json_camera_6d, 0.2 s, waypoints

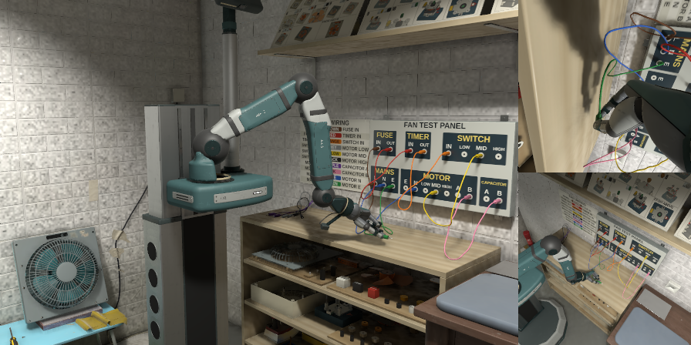R 407 207 1554, 68 64 -36, 55 -12 83, 2, tips 14 34 124, 16 56 125, 6 45 63. Base. Camera 457, -1 -99 -14
{"arm": {"position": [0.407, 0.207, 1.554], "rotation": [-0.485, 0.760, 0.433, 0.548, -0.122, 0.828], "gripper": 0.002, "thumb": [0.014, 0.034, 0.124], "index": [0.016, 0.056, 0.125], "middle": [0.006, 0.045, 0.063]}, "base": [0.000, 0.000, 0.000]}

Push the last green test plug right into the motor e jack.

{"arm": {"position": [0.408, 0.206, 1.554], "rotation": [-0.486, 0.764, 0.424, 0.545, -0.115, 0.831], "gripper": 0.000, "thumb": [0.015, 0.042, 0.122], "index": [0.017, 0.050, 0.123], "middle": [0.006, 0.045, 0.064]}, "base": [0.000, 0.000, 0.000]}
